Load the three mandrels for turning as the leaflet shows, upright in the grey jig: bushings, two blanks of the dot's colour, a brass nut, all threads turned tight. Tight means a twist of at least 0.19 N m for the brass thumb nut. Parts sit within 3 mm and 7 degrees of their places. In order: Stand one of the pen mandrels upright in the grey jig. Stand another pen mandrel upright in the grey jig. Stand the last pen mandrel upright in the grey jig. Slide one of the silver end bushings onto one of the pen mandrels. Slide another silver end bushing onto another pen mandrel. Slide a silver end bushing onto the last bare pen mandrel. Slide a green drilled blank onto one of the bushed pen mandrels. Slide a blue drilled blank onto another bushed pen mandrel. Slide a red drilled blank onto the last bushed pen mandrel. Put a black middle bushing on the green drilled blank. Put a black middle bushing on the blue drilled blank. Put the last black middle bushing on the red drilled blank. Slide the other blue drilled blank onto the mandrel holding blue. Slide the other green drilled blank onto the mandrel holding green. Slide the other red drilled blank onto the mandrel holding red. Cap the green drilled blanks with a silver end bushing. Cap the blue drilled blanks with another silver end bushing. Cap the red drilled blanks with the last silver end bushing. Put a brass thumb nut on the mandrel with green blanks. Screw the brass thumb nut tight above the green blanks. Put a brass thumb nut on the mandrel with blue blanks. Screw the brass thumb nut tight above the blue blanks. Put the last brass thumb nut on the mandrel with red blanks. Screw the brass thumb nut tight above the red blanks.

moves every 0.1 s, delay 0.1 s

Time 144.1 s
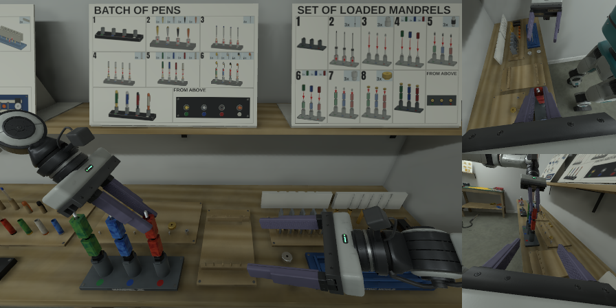C531 R516590318411534529531500595099e626523263 L461586327562579500499500400021e375532266 E504531

hold
L500501500
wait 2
L500501500499500500512
hold
L500501500500500501500
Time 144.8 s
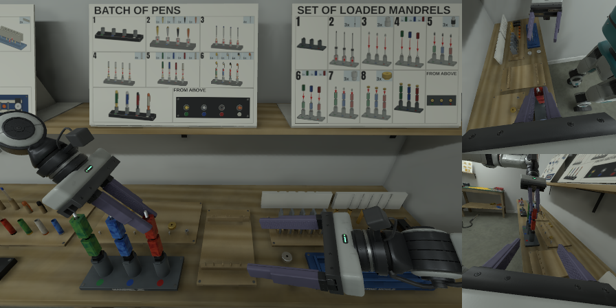C531 R516590318411534529531500595099e625523263 L460586327562578499499500400021e375532266 E504531

hold
hold
hold
L500492500
